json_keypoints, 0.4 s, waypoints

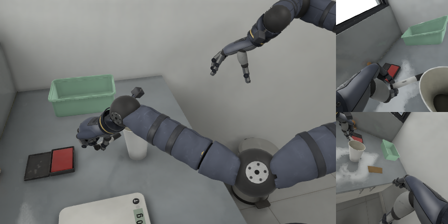R 504 12 1082, 0 0 -100, 100 0 0, 96, tips 15 -12 123, 21 106 124, 4 106 125, -13 107 122, -28 104 102. L 758 391 957, 15 -12 -98, -98 -15 -13, 5, tips 16 -32 125, 16 -59 126, 7 -45 63, -10 -42 57, -22 -42 51. Camera 277 830 1486, 41 -72 -55, -87 -49 1
{"right": {"points": [504.1, 11.5, 1202.4, 446.0, 11.6, 1082.5, 562.0, 11.6, 1082.4], "thumb": [14.9, -12.0, 123.1], "index": [21.1, 105.6, 124.2], "middle": [3.9, 106.3, 125.3], "ring": [-12.6, 106.7, 121.6], "little": [-28.2, 104.3, 102.2]}, "left": {"points": [739.6, 405.4, 1075.0, 745.4, 389.1, 955.6, 769.8, 392.8, 958.9], "thumb": [15.6, -32.2, 124.6], "index": [15.7, -59.1, 125.9], "middle": [6.6, -45.0, 63.1], "ring": [-9.7, -41.7, 56.6], "little": [-22.0, -41.8, 51.1]}}

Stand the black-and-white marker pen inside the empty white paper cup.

{"right": {"points": [503.9, 11.4, 1202.5, 445.8, 11.5, 1082.5, 561.8, 11.5, 1082.5]}, "left": {"points": [739.4, 403.5, 1080.6, 748.4, 390.6, 961.2, 768.0, 393.2, 964.1], "thumb": [16.5, -42.6, 121.8], "index": [17.3, -48.3, 122.4], "middle": [6.5, -44.8, 63.0], "ring": [-10.7, -42.6, 55.8], "little": [-21.7, -41.8, 51.1]}}
